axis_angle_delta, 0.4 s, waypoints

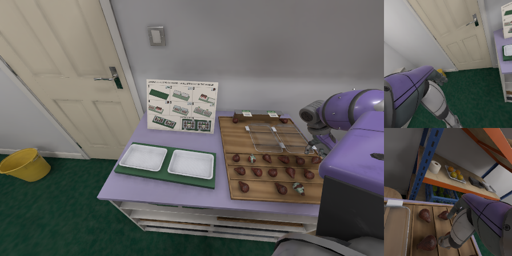R 117 -689 880, 0 0 -100, -96 -29 0, 30, tips 15 16 124, 15 78 125, 6 44 74, -10 41 66. L 349 471 1181, 0 0 -100, -100 0 0, 96, tips 15 12 123, 21 -106 124, 4 -106 125, -13 -107 122. Base. Head -34 42. Camera 139 -47 1359, 61 -42 -67, -56 -83 0

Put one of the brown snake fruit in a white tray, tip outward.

right position: -7.6 -1.6 -0.7; rotation: 0.02 -0.02 -1.00 9.0; gripper: 3.0; thumb: 0.0 -0.1 0.0; index: 0.0 0.0 0.0; middle: 0.0 0.0 -0.1; ring: 0.0 0.0 0.0
left position: 0.0 0.0 0.0
head: 0.1 0.0
